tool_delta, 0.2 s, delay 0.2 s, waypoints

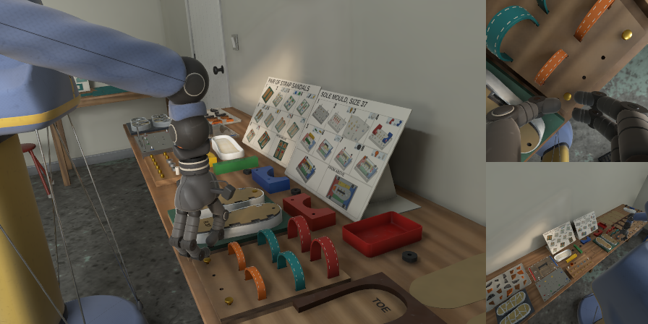R -122 451 786, 0 100 0, -53 -1 -85, 18, tips 0 -21 159, 15 20 160, -15 19 160. Base. Camera 474, -3 32 95, 100 9 0

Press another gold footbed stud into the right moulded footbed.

R500500503500500500501t500500500i500501500m500501500 B500500500
